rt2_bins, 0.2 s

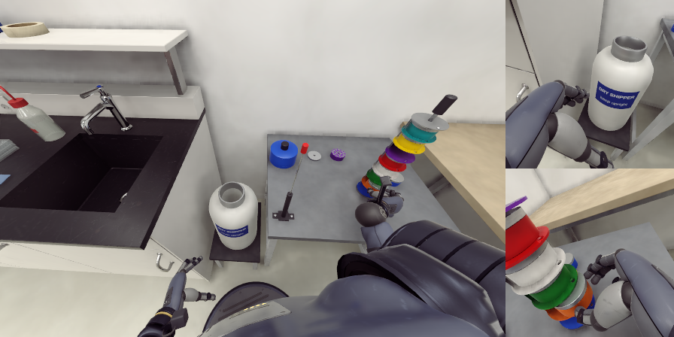R 281 -604 517, 68 -50 -53, -59 -81 0, 44, tips 15 18 124, 24 77 125, 6 76 125, -10 40 66, -21 39 59. L 261 80 432, 11 -63 -77, -98 -18 0, 96, tips 15 12 123, 21 -106 124, 4 -106 125, -13 -107 122, -28 -104 102. Base. Head -21 49. Camera 122 -28 1058, 61 -24 -75, -36 -93 0

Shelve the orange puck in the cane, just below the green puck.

0 135 122 128 128 128 128 139 128 128 128 128 128 128 128 128 128 128 128 128 128 128 128 128 128 128 128 128 128 0 128 128 128 128 128 128 128 128 128 128 128 128 128 128 128 128 128 128 128 128
